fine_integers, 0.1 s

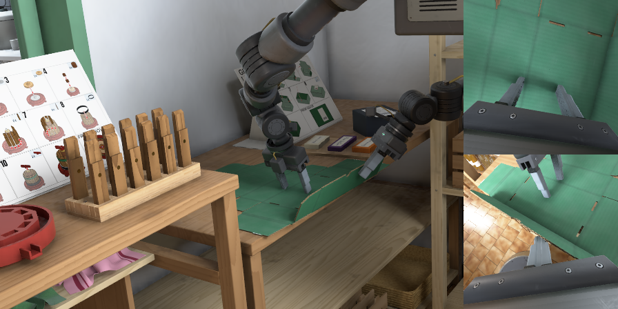R 335 -65 785, 50 44 -75, 66 -75 0, 0. L 504 2 748, -2 -35 -94, -100 5 0, 64. Base. Camera -420 1337 1331, 62 -73 -28, -78 -62 -10
33530,-6472,78513,-25495,-9510,-9673,0,50400,162,74767,19679,-20750,3491,6424,0,0,0

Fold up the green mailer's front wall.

37219,-6516,79781,-26108,-9998,-8367,31,50300,301,73879,19714,-20812,3484,6434,-14,0,0
